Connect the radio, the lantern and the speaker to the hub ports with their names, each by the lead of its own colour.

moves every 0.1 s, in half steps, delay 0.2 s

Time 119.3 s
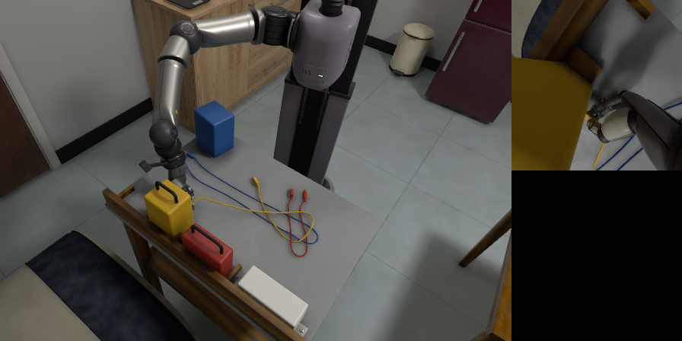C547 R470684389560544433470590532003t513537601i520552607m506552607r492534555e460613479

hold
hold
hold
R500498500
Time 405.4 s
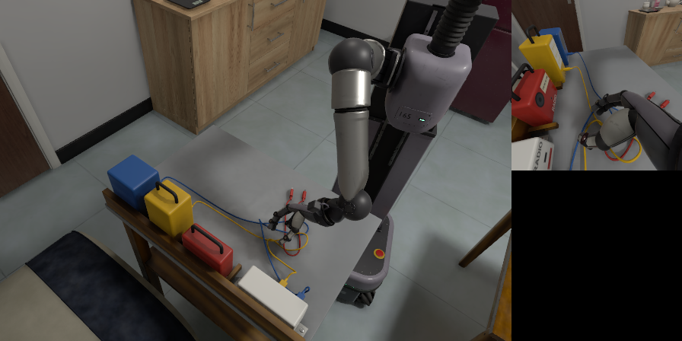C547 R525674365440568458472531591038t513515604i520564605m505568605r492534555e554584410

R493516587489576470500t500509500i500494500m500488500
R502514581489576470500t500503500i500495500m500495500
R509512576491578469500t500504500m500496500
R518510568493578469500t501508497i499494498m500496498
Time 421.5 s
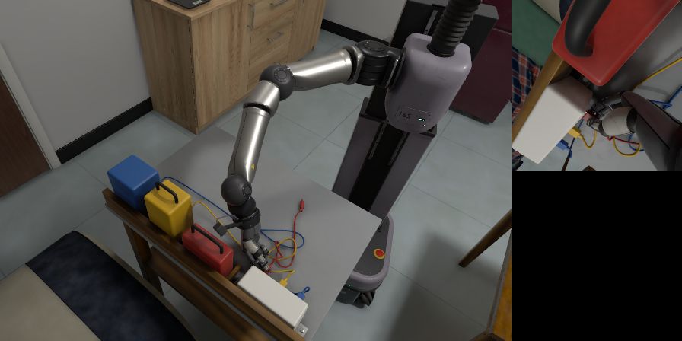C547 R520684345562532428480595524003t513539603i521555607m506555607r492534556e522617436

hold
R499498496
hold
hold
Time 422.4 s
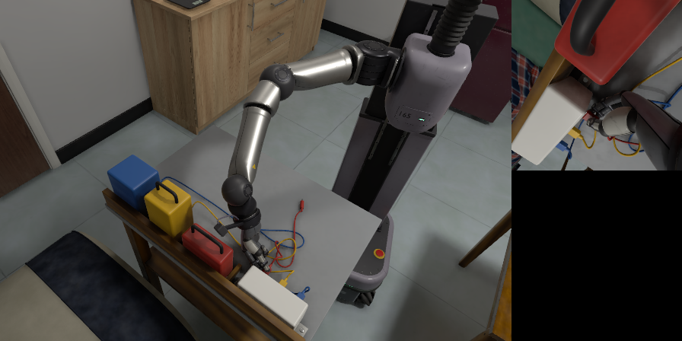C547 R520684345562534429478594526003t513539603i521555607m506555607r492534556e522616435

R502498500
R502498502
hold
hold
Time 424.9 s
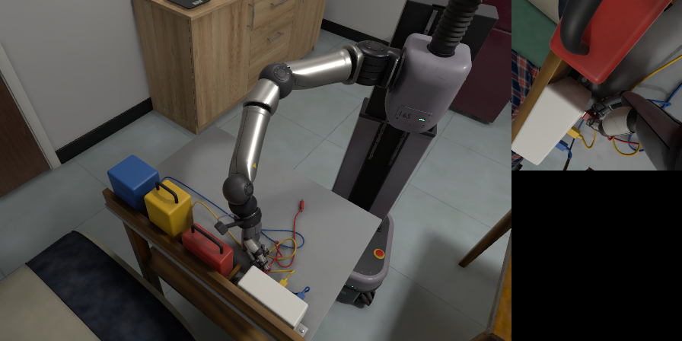C547 R520684345561533428479594526003t513539603i521555607m506555607r492534556e522616437

R500498498500500500500
R500498498503500504500
hold
R500498498503500506500
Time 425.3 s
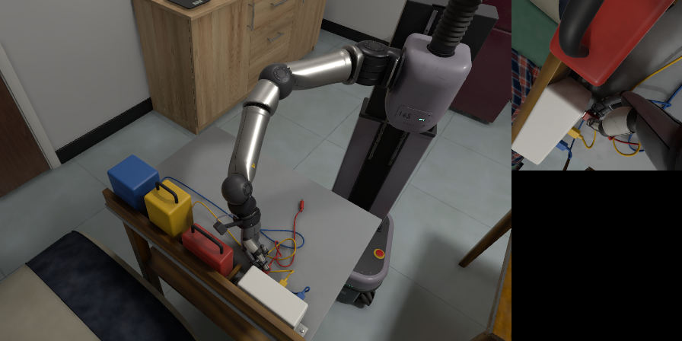C547 R520684345561533428479594525003t513539603i521555607m506555607r492534556e522616437

hold
hold
R500498498
hold
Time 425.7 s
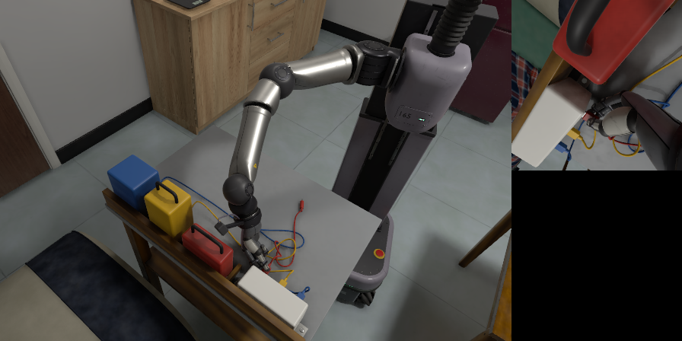C547 R519684345560535428477593527003t513539603i521555607m506555607r492534556e522616436

hold
R502498498500502500500
hold
R502498500500504500500
R502498500
R502498502498504500500
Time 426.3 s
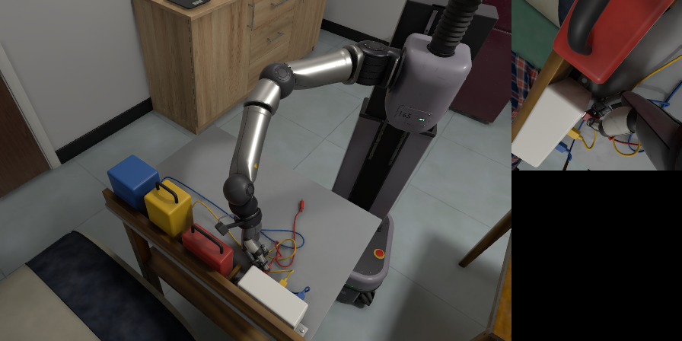C547 R520684345560536428477593527003t513539603i521555607m506555607r492534556e522615436

R504498501498504498500
R504500501497506496500
R504500501497506496500
R502498502500504500500
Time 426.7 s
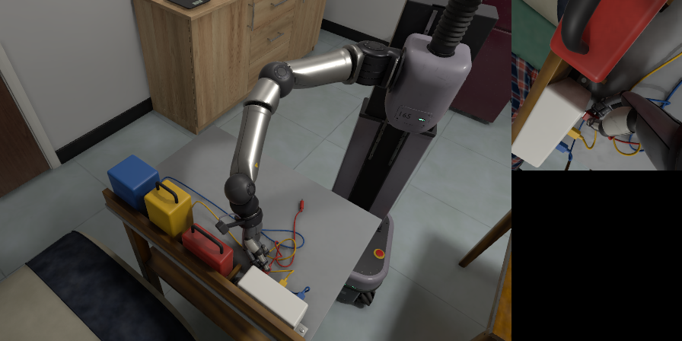C547 R520684345559535427478594527003t513539603i521555607m506555607r492534556e522615437

R502498500503502504500
hold
hold
hold
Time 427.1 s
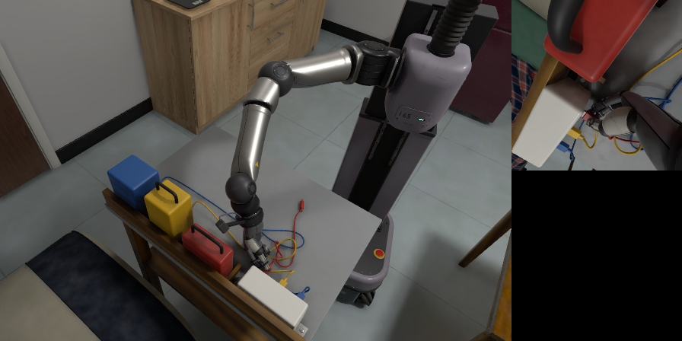C547 R520684345557534425479594527003t513539603i522555607m506555607r492534556e521615437

hold
R500498500498500498500
hold
R500500498498500498500
R500498498498500498500
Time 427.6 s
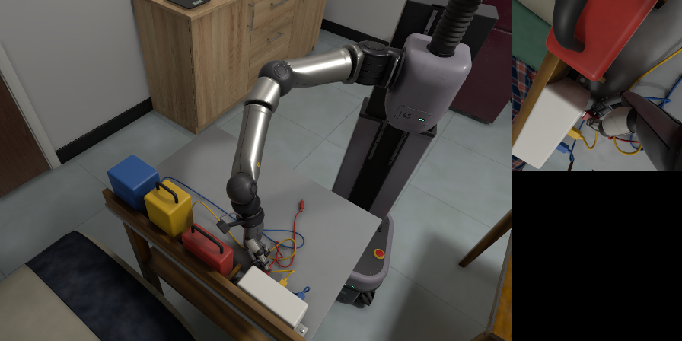C547 R520684345557535426479594528003t513539603i522555607m506555607r492534556e521615437

R499498496
R499498496500500500500
R499498496500500502500
R499498496503500504500
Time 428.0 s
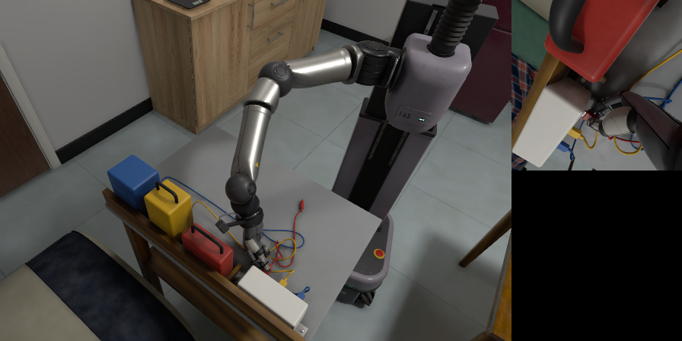C547 R520684345557534425480594527003t513539603i521555607m506555607r492534556e521615437

hold
R499498496500500502500
R497498496498500498500
hold
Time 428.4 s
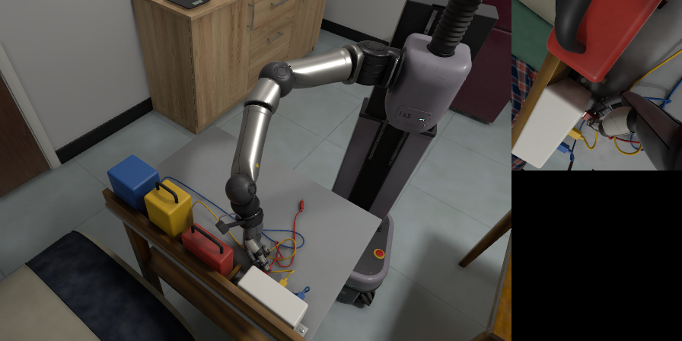C547 R520684345557535426479594528003t513539603i521554607m506555607r492534556e522615437

hold
R499498496
hold
hold
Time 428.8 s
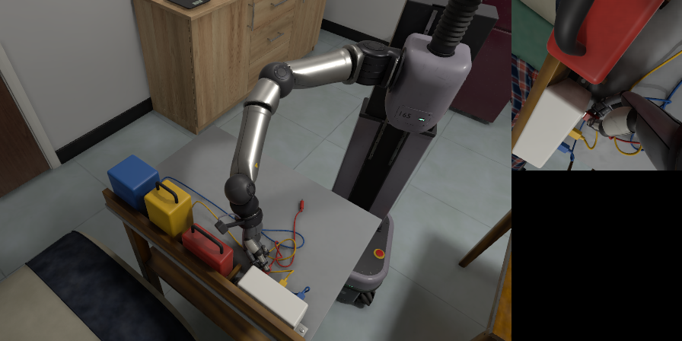C547 R520684345557534426480594527003t512539603i521554607m506555607r492534556e522616437

R502498498498502500500
R502498498498502498500
R502498500
R502498500498500498500
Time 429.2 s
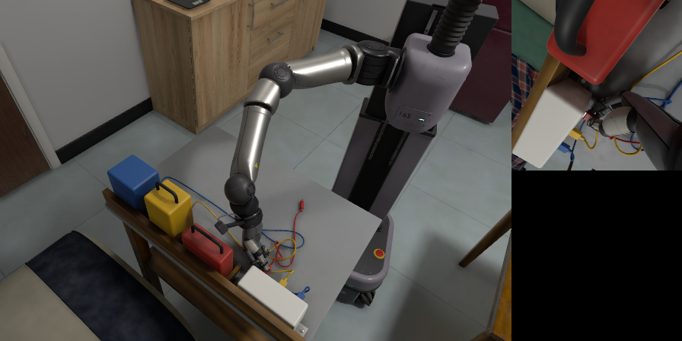C547 R520684345557534425480594527003t512540603i521554607m506555607r492534556e522616437

R502498500498500498500
hold
hold
hold
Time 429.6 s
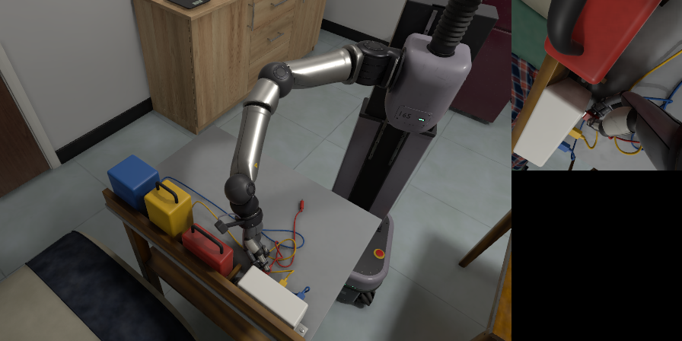C547 R520684345557533425481595526003t513539603i521555607m506555607r492534556e521616437

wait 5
R502498498
hold
hold
hold
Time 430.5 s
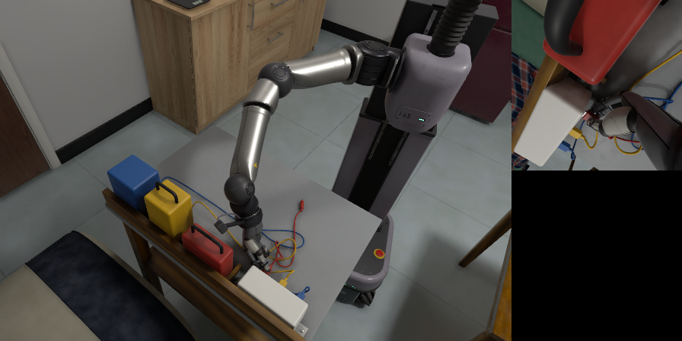C547 R520684345557532425481595526003t513539603i521555607m506555607r492534556e521616437

hold
hold
R502498500
hold
R502498500500498500500
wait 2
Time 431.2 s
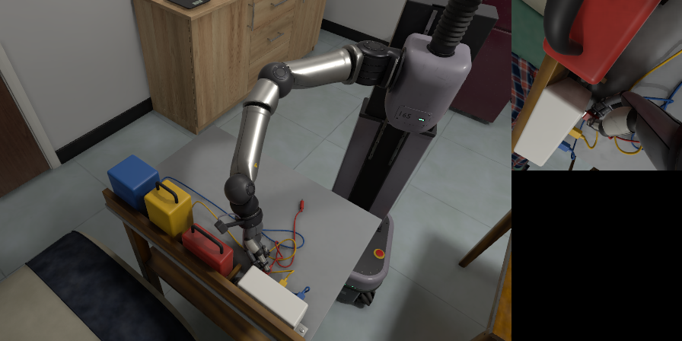C547 R520684345557532425481595526003t513539603i521554607m506555607r492534556e521616437

hold
hold
R502498500500498500500
hold
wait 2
